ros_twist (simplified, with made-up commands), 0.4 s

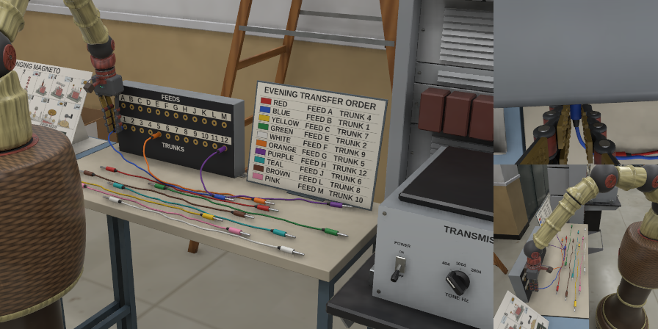R 669 406 110, 12 2 -99, 15 -99 0, 12. Base. Camera -649 -1320 803, 70 61 -36, 65 -76 -1

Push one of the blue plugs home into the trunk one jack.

twist: {linear: {x: 0.049, y: 0.009, z: 0.006}, angular: {x: 0.01, y: -0.04, z: -0.01}}
gripper: {position: 0.000}
cmd_vel: {linear: {x: -0.001, y: 0.000}, angular: {z: 0.002}}
